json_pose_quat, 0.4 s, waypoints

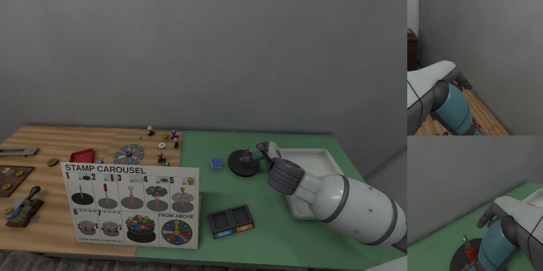R 583 -327 107, 62 34 -71, 48 -88 0, 64, tips 21 1 153, 22 116 155, 8 54 93. L 536 505 560, 54 -55 -64, -69 -72 5, 83, tips 21 14 152, 22 -126 154, 8 -54 93. Base. Head -13 45. Camera 177 -18 678, 69 -16 -71, -22 -97 0
{"right": {"position": [0.583, -0.327, 0.107], "rotation": [0.094, -0.896, -0.231, -0.367], "gripper": 0.064, "thumb": [0.021, 0.001, 0.153], "index": [0.022, 0.116, 0.155], "middle": [0.008, 0.054, 0.093]}, "left": {"position": [0.536, 0.505, 0.560], "rotation": [0.177, 0.843, -0.327, 0.387], "gripper": 0.083, "thumb": [0.021, 0.014, 0.152], "index": [0.022, -0.126, 0.154], "middle": [0.008, -0.054, 0.093]}, "base": [0.000, 0.000, 0.000], "head": [-0.226, 0.786]}

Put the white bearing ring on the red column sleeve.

{"right": {"position": [0.606, -0.310, 0.148], "rotation": [0.085, -0.874, -0.347, -0.329], "gripper": 0.041, "thumb": [0.022, 0.017, 0.145], "index": [0.022, 0.100, 0.148], "middle": [0.008, 0.055, 0.093]}, "left": {"position": [0.536, 0.504, 0.559], "rotation": [0.177, 0.844, -0.327, 0.386], "gripper": 0.084, "thumb": [0.021, 0.013, 0.152], "index": [0.022, -0.130, 0.153]}}
